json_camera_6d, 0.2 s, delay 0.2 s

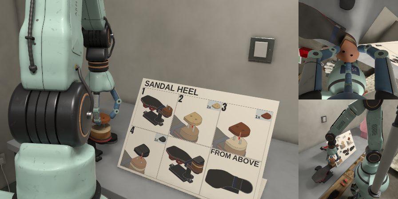R -153 53 875, -1 94 33, 84 19 -51, 52, tips 0 -32 146, 31 18 146, -30 17 146. Base. Camera 497, 1 -95 -32
{"arm": {"position": [-0.153, 0.053, 0.875], "rotation": [0.546, -0.268, 0.794, 0.838, 0.190, -0.512], "gripper": 0.052, "thumb": [0.000, -0.032, 0.146], "index": [0.031, 0.018, 0.146], "middle": [-0.030, 0.017, 0.146]}, "base": [0.000, 0.000, 0.000]}

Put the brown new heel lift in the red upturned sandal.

{"arm": {"position": [-0.153, 0.056, 0.876], "rotation": [0.556, -0.265, 0.788, 0.831, 0.188, -0.524], "gripper": 0.037, "thumb": [0.000, -0.022, 0.143], "index": [0.018, 0.012, 0.142], "middle": [-0.018, 0.009, 0.142]}, "base": [0.000, 0.000, 0.000]}
